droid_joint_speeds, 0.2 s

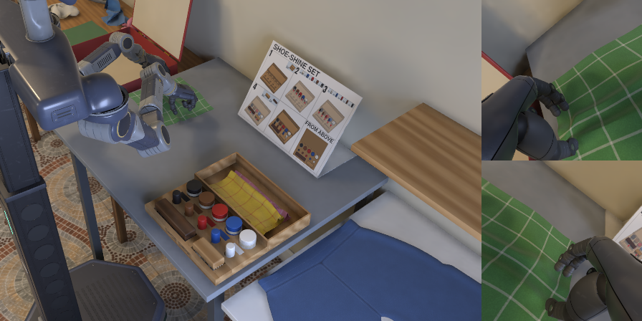R joints -35 46 -32 49 -10 -70 66, 522 188 32, 2 5 -100, 100 0 2, 40, tips 15 20 124, 24 74 126, 6 74 125, -10 41 66, -21 39 60. L joints 60 27 -43 81 32 -65 -16, 529 380 32, 2 -6 -100, -100 -3 -2, 40, tips 15 -19 125, 24 -74 125, 6 -74 125, -10 -41 66, -21 -39 59. Torso joints 664. Base. Camera -294 -1252 1290, 45 59 -67, 82 -58 4

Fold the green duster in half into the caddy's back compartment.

[-0.02, 0.00, 0.00, -0.06, -0.01, 0.05, 0.03, 0.59, 0.000, 0.000, 0.000, 0.000, 0.000, 0.000, 0.000, 0.000, 0.000, 0.000, 0.000, 0.000, 0.000, 0.000, 0.000, 0.00, -0.02, 0.00, -0.05, 0.00, 0.05, -0.03, 0.59, 0.000, 0.000, 0.000, 0.000, 0.000, 0.000, 0.000, 0.000, 0.000, 0.000, 0.000, 0.000, 0.000, 0.000, 0.000, 0.000, 0.000, 0.000, 0.00]
